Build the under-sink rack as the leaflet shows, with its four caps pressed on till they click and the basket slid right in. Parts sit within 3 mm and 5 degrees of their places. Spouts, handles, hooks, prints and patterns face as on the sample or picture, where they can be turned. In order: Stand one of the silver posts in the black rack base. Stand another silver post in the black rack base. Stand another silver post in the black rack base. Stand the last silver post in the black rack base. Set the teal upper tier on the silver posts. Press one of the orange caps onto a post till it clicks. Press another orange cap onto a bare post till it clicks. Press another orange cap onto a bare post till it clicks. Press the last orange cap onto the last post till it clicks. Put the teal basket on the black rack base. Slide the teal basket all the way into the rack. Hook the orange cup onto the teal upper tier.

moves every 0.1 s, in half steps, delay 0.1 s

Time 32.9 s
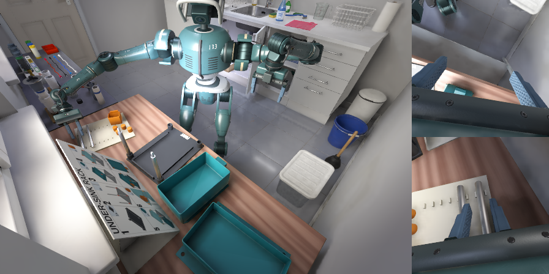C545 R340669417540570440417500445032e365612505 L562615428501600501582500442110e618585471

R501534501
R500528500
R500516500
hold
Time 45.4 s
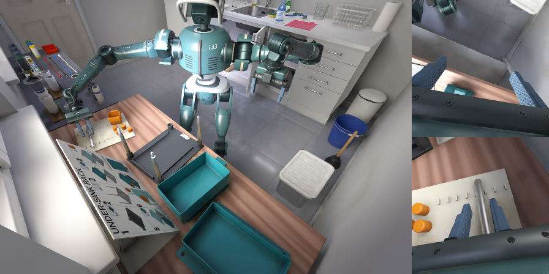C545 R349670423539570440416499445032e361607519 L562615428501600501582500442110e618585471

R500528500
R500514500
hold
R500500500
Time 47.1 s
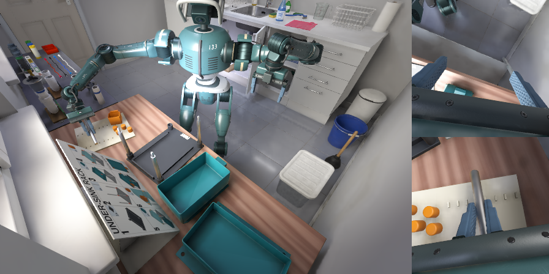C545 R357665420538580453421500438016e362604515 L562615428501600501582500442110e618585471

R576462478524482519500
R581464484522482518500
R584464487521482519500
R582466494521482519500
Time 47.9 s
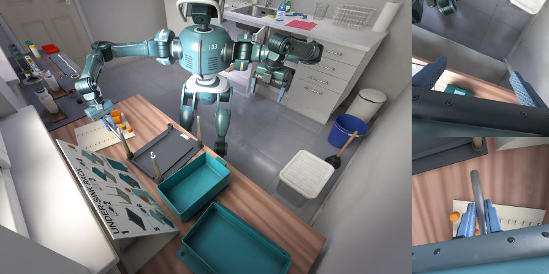C545 R390650416519597487439502421016e367593497 L562615428501600501582500442110e618585471

hold
R500500500
hold
hold
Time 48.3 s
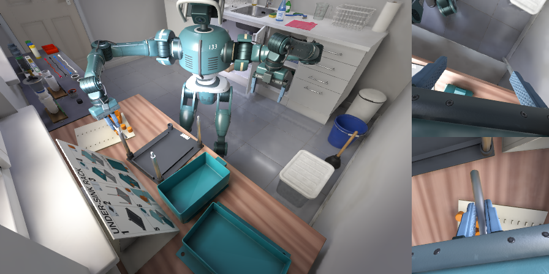C545 R393649417516598490440502420016e368592496 L562615428501600501582500442110e618585471

hold
B500501498
B501504493
B503509484
B505514475
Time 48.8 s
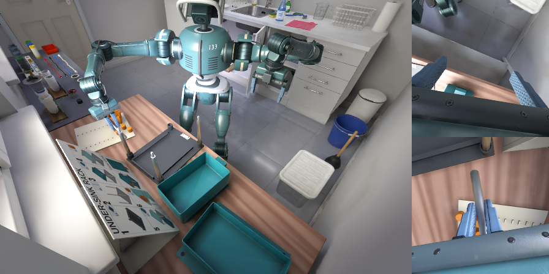C545 R392650417516598490439502421016e368592496 L562615427501600501581500442110e618585470

B506519467
B507524460
B509527454
B510530448
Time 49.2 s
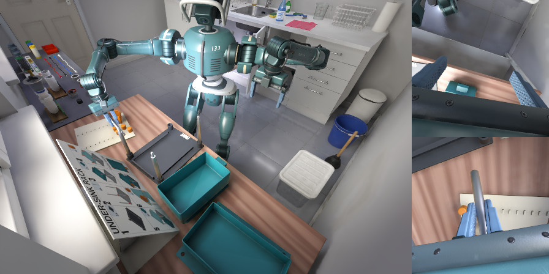C545 R389650424515598488432502427016e373592505 L559615417501600501575500434110e619585454

B511532444
B512534440
B512536438
B513537437
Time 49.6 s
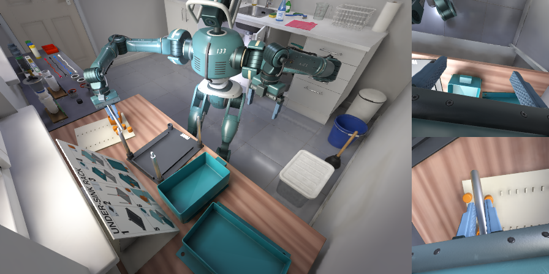C545 R386649436513598486421502439016e383592518 L552615401501600501563500423110e617585428

B513536437
B512535438
B511534440
B511532445
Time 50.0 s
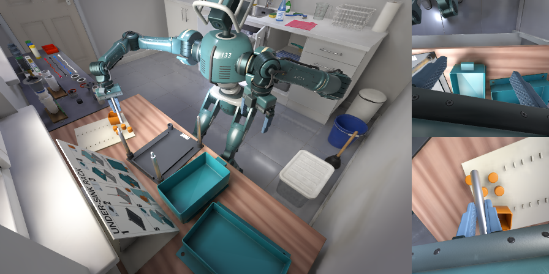C545 R384650450510598484411502455016e397592532 L541615384501600501547500412110e609585398

B510529450
B509525455
B507522462
B505518469
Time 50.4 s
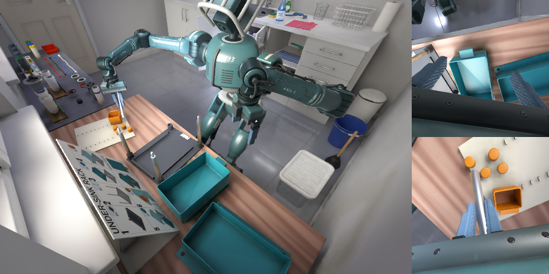C545 R385649461508598482405502470016e410592540 L529615372501600501533500406110e599585375

B504513477
B503508485
hold
hold
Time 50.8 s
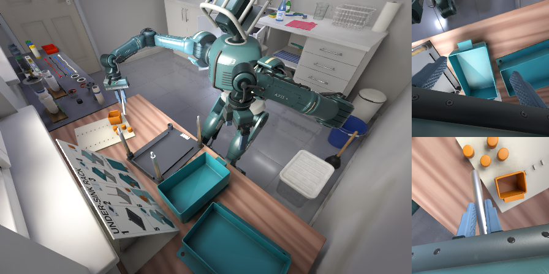C545 R385650467506598482403502477016e417592544 L523615367501600500526500403110e593585365

hold
hold
hold
R519494491507496502500
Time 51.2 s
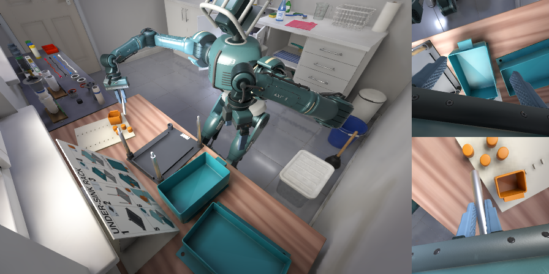C545 R385650467506598482403502477016e417592544 L523615367501600500526500403110e593585365

R540486478514492503500
R563480468521488505500
R579480464527484508500
R590482464529482511500
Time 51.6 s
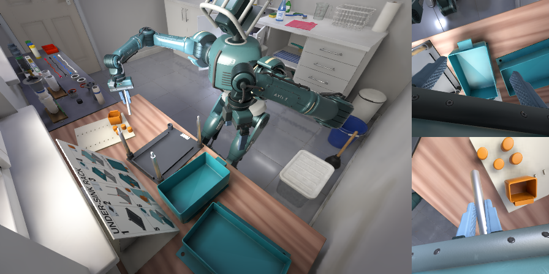C545 R396647462504600494404502471016e416590539 L523615367501600500526500403110e593585365

R593484464529482511500
R593486467529484511500e502466418
R590490470531484512500e508466413
R587492473529484514500e514470407
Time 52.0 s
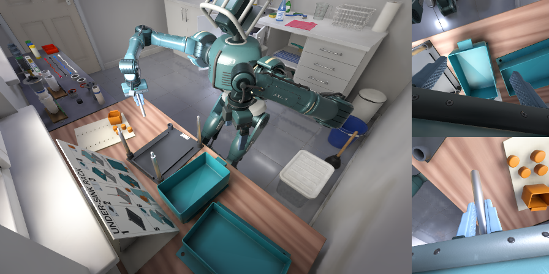C545 R416643455494598516409501459016e416583524 L523615367501600500526500403110e593585365

R586494474528484515500
R580496477528484515500
R577498477529482516500e538474398
R576502478528484518500e555460395
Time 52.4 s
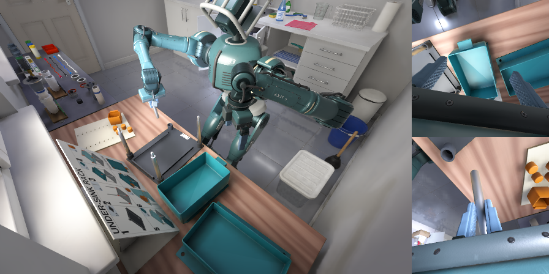C545 R436643450477590538415500447016e422576497 L523615367501600500526500403110e593585365

R571508479526484519500e568458397
R560520482525486520500e566482404
R547530486522486518500
R527534494518488513500
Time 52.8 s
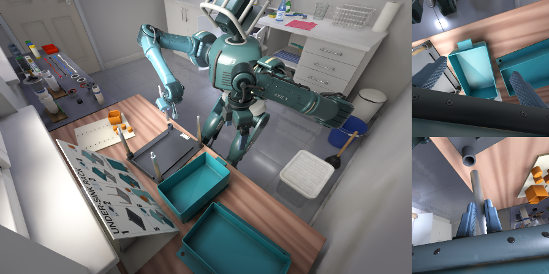C545 R448646446461578549421499439016e434571480 L523615367501600500526500403110e593585365

R508530500514492512500
R501518501507496507500
hold
hold
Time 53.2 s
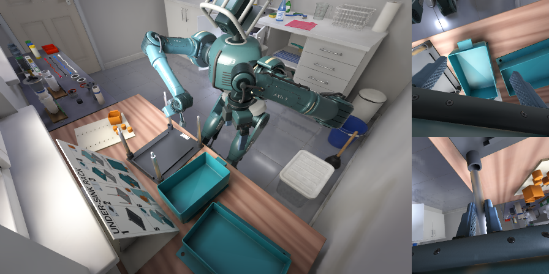C545 R450651446453570553424499435016e439576471 L523615367501600500526500403110e593585365

R494510503
R491520505
R493524504
R497520503499500499500
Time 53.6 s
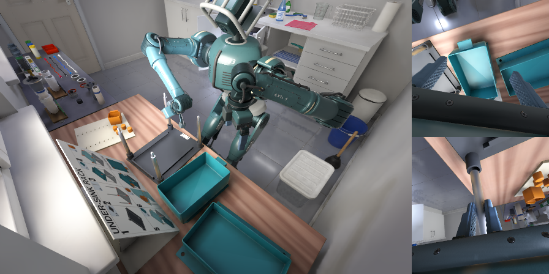C545 R449654447453571553424499435016e439577471 L523615367501600500526500403110e593585365

R499510501
hold
hold
R500514500
R499524501
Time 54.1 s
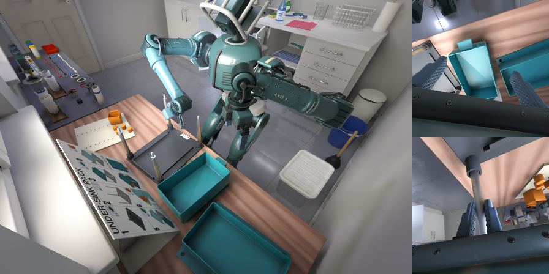C545 R449655447453571553424499435016e438578471 L523615367501600500526500403110e593585365

R499530501
R499532501
R499532501
R498530504
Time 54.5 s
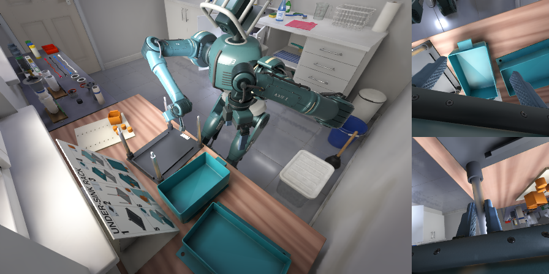C545 R449659447453571553424499435016e438581470 L523615367501600500526500403110e593585365

R497522503499500496500
R499514501
hold
R500512503499500499500
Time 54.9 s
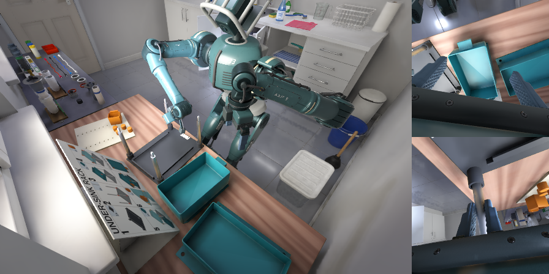C545 R449662447454571553424499435016e438583470 L523615367501600500526500403110e593585365

hold
hold
R500508500499500499500
R499502499500500500516
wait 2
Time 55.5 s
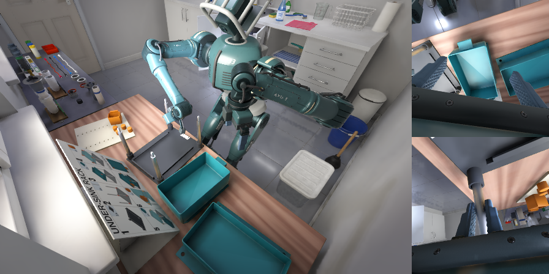C545 R449662447453570553424499435022e439583469 L523615367501600500526500403110e593585365

hold
hold
hold
R510482488 L508508482500506500460
R520464478 L517518462500512500460
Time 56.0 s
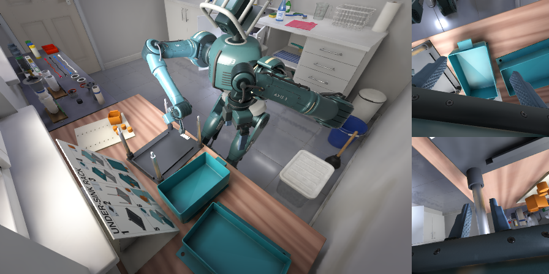C545 R449662447454571553424499435032e438583469 L523615367501600500526500403110e593585365

R525454471499498499500 L526528443500516500460
R522450471500496497500e523468492 L530532430497520500460
R514446468500486492500e527452496 L533536422497524500460
R504442469499476484500e517448509 L535538417497526500460
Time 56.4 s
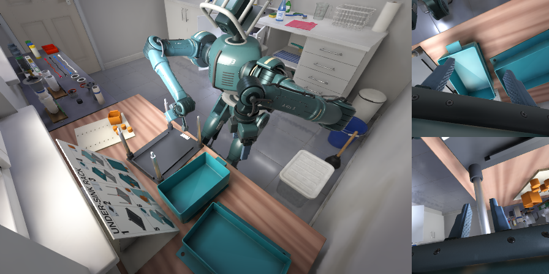C545 R453653441454572552425500434032e442578467 L528620356501600500514500401081e597590366

R489442471499472482500e498458524 L535540417499528501461
R475444477501470480500e494456531 L533540419500528500500
R465444481499470479500e492450538 L533542419499528499500
R462444489499470479500e483458546 L533544419497528500500
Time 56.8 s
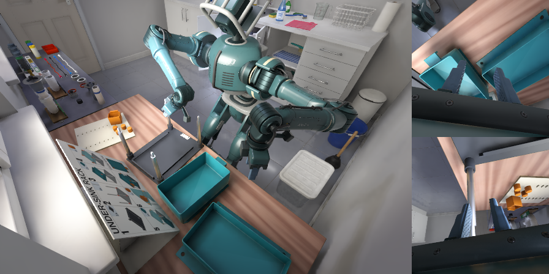C545 R451639434454578542443510418032e443565474 L536630336501600500491500400040e601593367

R462448503499468482500 L532544420499530501500
R460454516499468482500 L532544420500530500500
R460460530499470482500 L530544419499530499500
R464466540499470482500 L529546420497530500500
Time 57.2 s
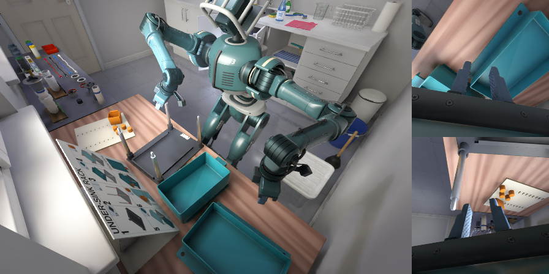C545 R443629435457584532463515409032e438560483 L543638321501600500472500404033e600595367

R468474550499470482500 L528552424499530501500
R469480554499470482500 L527556430500528500500
R472488557499468482500 L526560437500528500500
R474490560499468482500 L520560448500526500500
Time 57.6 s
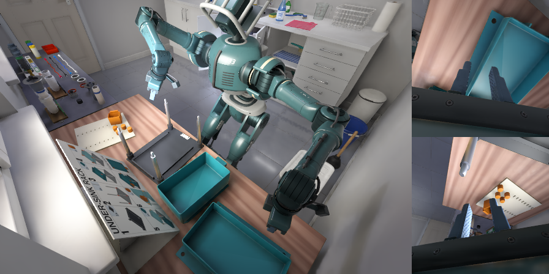C545 R436623445463590522487518402032e429559502 L550649304501600500452501412033e594596364

R476494564499470482500 L512554464499520499500e468508489
R478498564499470482500 L505544479497516500500e480506494
R480504566499470482500 L503524492e493504496
R483506569498468480500 L500508497500502500500
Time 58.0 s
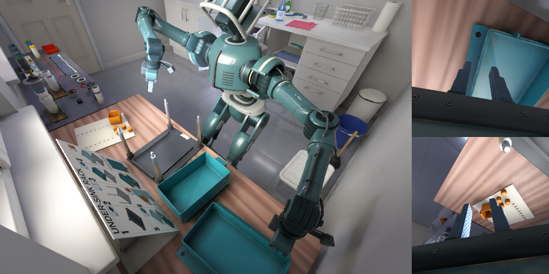C545 R430621461473596512516516403032e422565529 L554662296502600500438501422033e588598362

R484506570496468482500
R481504570498470483500e507540595
R475494570498470483500e515538588
R470482567498468483500e519538581
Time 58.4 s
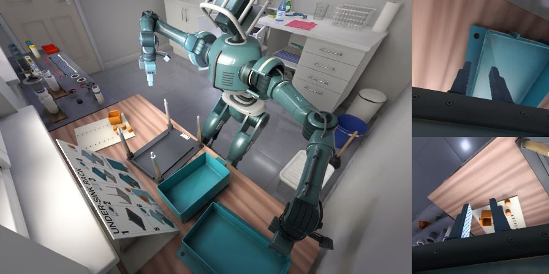C545 R426623474483598505538511408032e422572545 L553662296502600501438502422033e587598361

R467474564498468483500
R467470559499472484500
R472472546497478489500
R478478535497482491500
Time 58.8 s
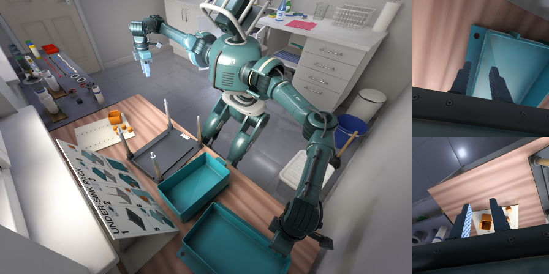C545 R419617488495600500559503419032e426580561 L553662296502600501438501422033e587598361

R488488519
R497496506501498499500
hold
hold
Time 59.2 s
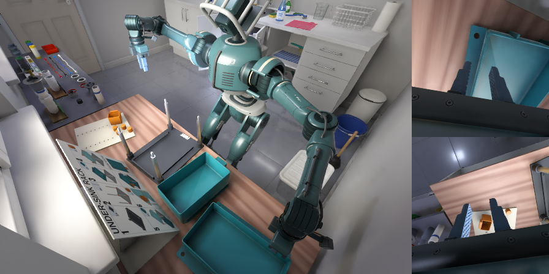C545 R416614493499600499565500424032e428583564 L553662296502600500438501422033e587598361

L500518500
L500534497499502501500
L502542496
L500540497
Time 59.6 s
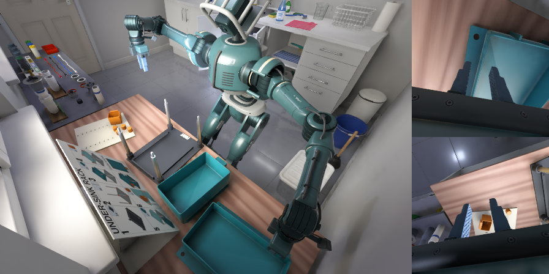C545 R416614493499600499565500424032e428582564 L553667295501600500437501422033e587600361

L499536499
L500528500
L500516500
hold
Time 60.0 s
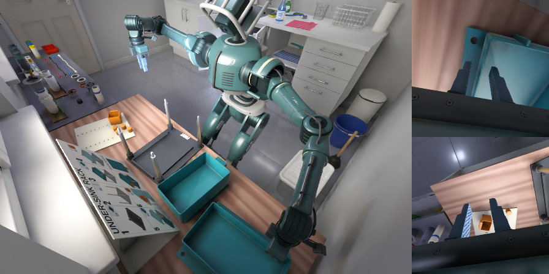C545 R416614492499600500565500424032e428582564 L554673295501600500437501422033e586602361

hold
L500500500500500500467
hold
hold
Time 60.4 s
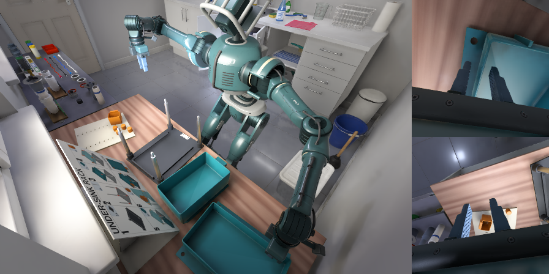C545 R417614493499600499565500424032e428582564 L553674295501600500437501422030e585603361

hold
hold
hold
hold
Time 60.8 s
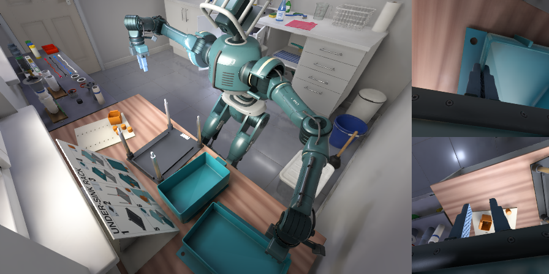C545 R417614493499600500565500424032e428582564 L554674295501600500437501422003e585603361

hold
L500486500
L500472500
L499464501
L499464501
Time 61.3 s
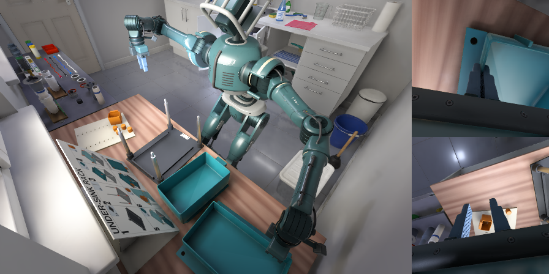C545 R417614492499600500565500424032e428582564 L554671295502600500437501422003e586602361

L500466500
L500474500
L500484500
hold
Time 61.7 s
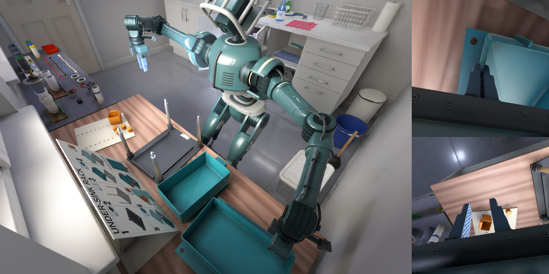C545 R417614492499600500565500424032e428582564 L554665295502600500437501422003e587600361

hold
hold
L499478501500494503500
L497454506501488504500e508482503
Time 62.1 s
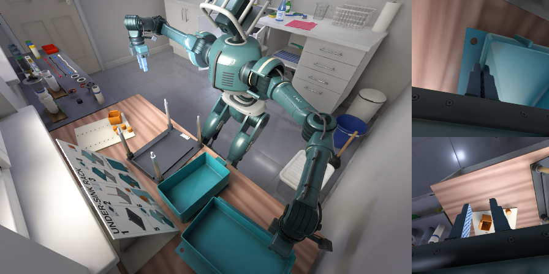C545 R417614492499600500565500424032e428582564 L554664295502600500437501422003e587600361

L490436521501478504500e520474506
L481428538503472506500
L470430556503468506500
L461440570504466504500
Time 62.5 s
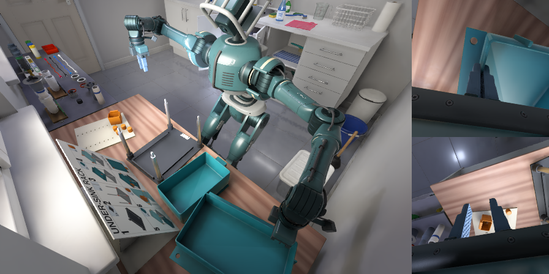C545 R417614492499600500565500424032e428582564 L549648303498600501455500411003e593595364

L455448578504466504500
L455454581504468504500
L454458582504470504500
L450460584504470504500
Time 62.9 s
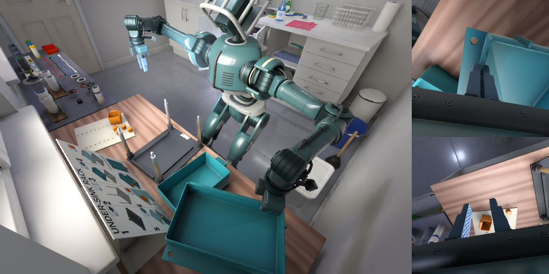C545 R417614492499600500565500424032e428582564 L541639318497600502476501403003e598594366

L447464583504470504500
L447468583503472503500
L447470583503472503500e493484498
L445470585503472503500
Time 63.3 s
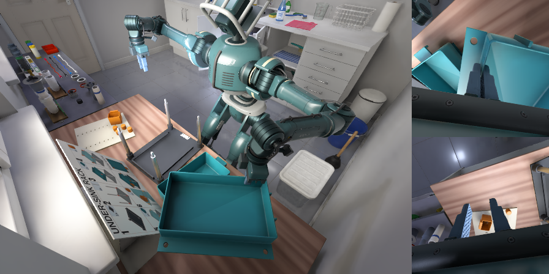C545 R417614492499600500565500424032e428582564 L530632336495600502498502400003e599594366

L447470586501474501500
L447472586501474501500
L448472585501474501500
L450472584500476503500
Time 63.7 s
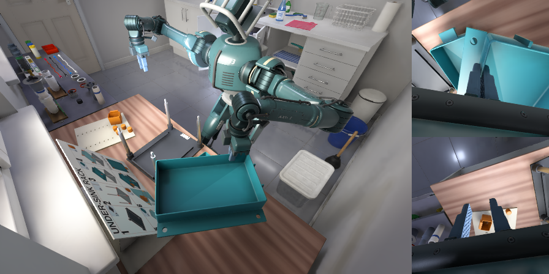C545 R416614492499600500565500424032e428582564 L519625354494600502519503402003e595590365

L451472585500476503500
L451472588501476501500e449464493
L451474588501476499500e442458494
L451474585500478500500e435458498
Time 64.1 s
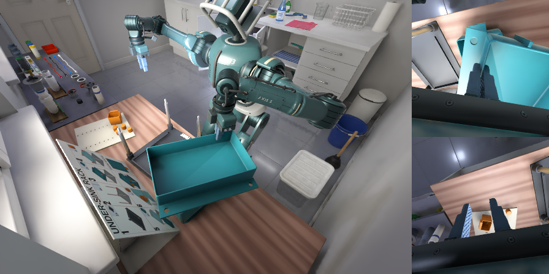C545 R417614492499600500565500424032e428582564 L508620373494600501537503407003e585584362

L450476584500478500500e432460501
L448478585500478500500e425460505
L443484582500478500500e418458512
L438490580500478500500e412458517
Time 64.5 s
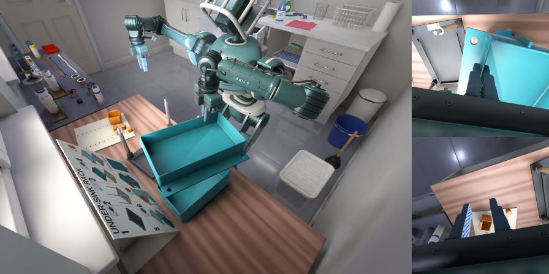C545 R417614492499600500565500424032e428582564 L497615391495600500552503415003e570575362

L434496576500478497500e406464523
L430500575500478497500e403466531
L427504572499478499500e404470538
L426506567499478499500e407476544
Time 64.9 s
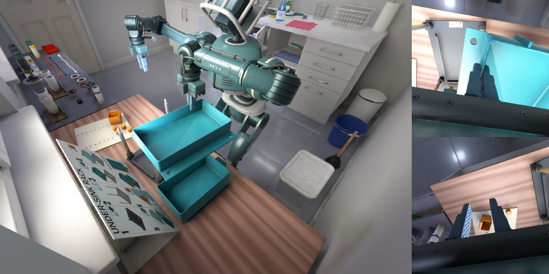C545 R416614492499600500565500424032e428582564 L482614408498600500566501425003e550567367

L428508563500480497500e412482547
L433510558500482497500
L445508547499484499500
L459506533497488500500
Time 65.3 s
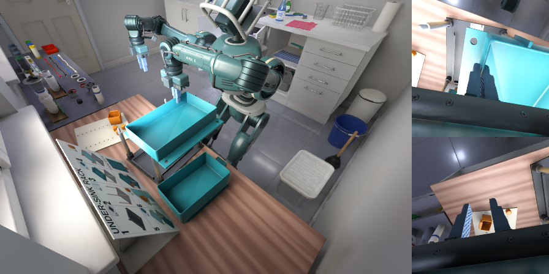C545 R416614493499600500565500424032e428582564 L467617421500600500576500435003e530563377

L480502516
L494500506
hold
hold
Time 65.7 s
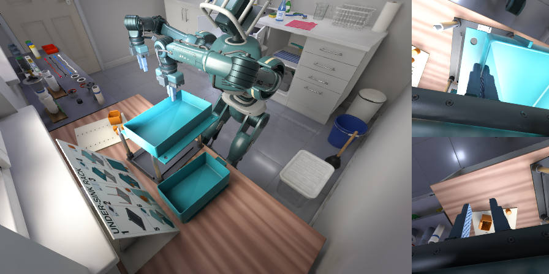C545 R417614492499600500565500424032e428582564 L463617424500600499579499439003e524563381

L488500508499500499500
L474504519
L460506530
L452508534499502499500
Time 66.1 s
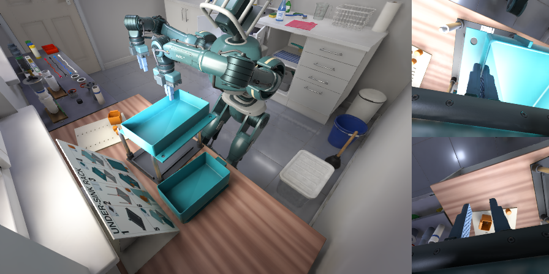C545 R416614492499600500565500424032e428582564 L458618428501600499579499439003e519564385

L454510536
L458512534e462504541
L467512526e471502533
L477510516e480504522
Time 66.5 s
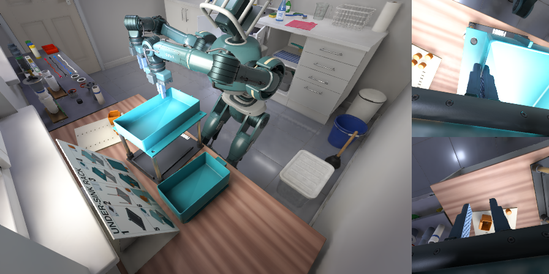C545 R416614493499600500565500424032e428582564 L449620435502600499578498438003e512565392

L488506508
R500500500
hold
hold
L500504500499500499500
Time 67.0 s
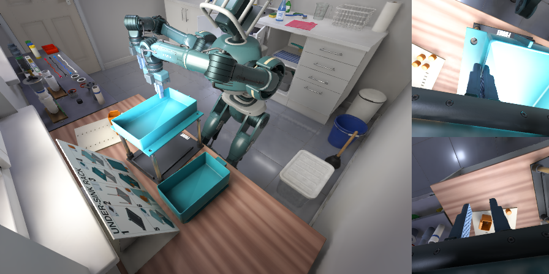C545 R416614493499600500565500424032e428582564 L447622436501600499578498438003e509566395

L500508500
L500510500
L500510500
L500510500
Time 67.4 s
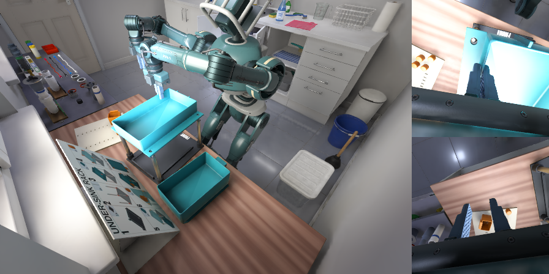C545 R416614493499600499565500424032e428582564 L447623436502600499578498438003e508567395

L500510500
hold
hold
hold
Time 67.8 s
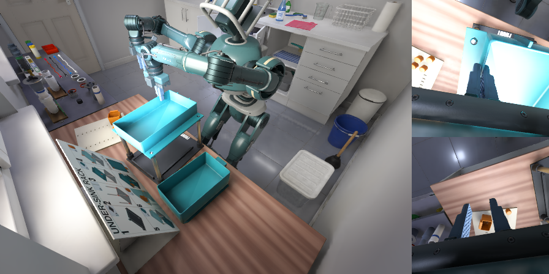C545 R416614492499600500565500424032e428582564 L447625436502600499578498438003e508568395

L500506500
L500514500
L500520500
L501518499
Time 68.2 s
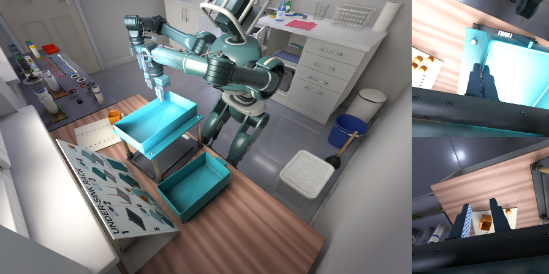C545 R416614492499600500565500424032e428582564 L447627436502600499578498438003e508568394

L501510499
hold
hold
L500500500
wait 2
L500500500500500500500
